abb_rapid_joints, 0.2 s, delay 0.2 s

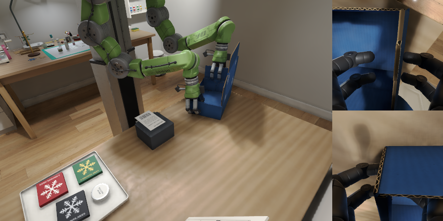R joints -19 -22 39 84 136 110 72, 443 -112 12, 22 -8 -97, 0 100 -8, 5, tips 18 -10 127, 18 11 128, -18 11 128, -18 -10 127. L joints -6 2 23 93 126 154 38, 474 113 92, 1 -17 -98, -3 98 -17, 38, tips 19 28 131, 18 -26 130, -18 -25 130, -18 29 131. Torso joints 754. Base. Camera 666 -798 554, -40 70 -59, 89 46 -6
T_ROB_R: MoveAbsJ [-18.6,-22.2,39.5,83.6,136.2,110.1,71.6], vmax, fine, tool0;
T_ROB_R: g_MoveTo 5.1;
T_ROB_R: Set_thumb [18.5,-9.6,127.5];
T_ROB_R: Set_index [18.4,11.4,127.7];
T_ROB_R: Set_middle [-18.4,11.4,128.1];
T_ROB_R: Set_ring [-18.4,-10.3,126.7];
T_ROB_L: MoveAbsJ [-6.0,1.6,22.5,92.8,126.0,153.5,37.6], vmax, fine, tool0;
T_ROB_L: g_MoveTo 38.0;
T_ROB_L: Set_thumb [18.6,28.0,130.7];
T_ROB_L: Set_index [18.4,-26.0,130.1];
T_ROB_L: Set_middle [-18.4,-25.5,130.1];
T_ROB_L: Set_ring [-18.4,29.4,131.2];
Set_torso [754.2];
Set_base [0.0,0.0,0.0];

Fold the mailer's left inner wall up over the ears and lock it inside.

T_ROB_R: MoveAbsJ [-18.6,-21.6,38.8,82.7,136.4,109.3,72.0], vmax, fine, tool0;
T_ROB_R: g_MoveTo 0.0;
T_ROB_R: Set_thumb [18.4,-0.7,122.7];
T_ROB_R: Set_index [18.4,-3.3,118.9];
T_ROB_R: Set_middle [-18.4,-5.1,118.7];
T_ROB_R: Set_ring [-18.4,5.0,119.2];
T_ROB_L: MoveAbsJ [-17.3,6.1,19.6,89.2,120.6,150.5,47.9], vmax, fine, tool0;
T_ROB_L: g_MoveTo 43.0;
T_ROB_L: Set_thumb [18.6,29.9,131.7];
T_ROB_L: Set_index [18.4,-29.4,130.6];
T_ROB_L: Set_middle [-18.4,-29.0,130.6];
T_ROB_L: Set_ring [-18.4,29.3,130.9];
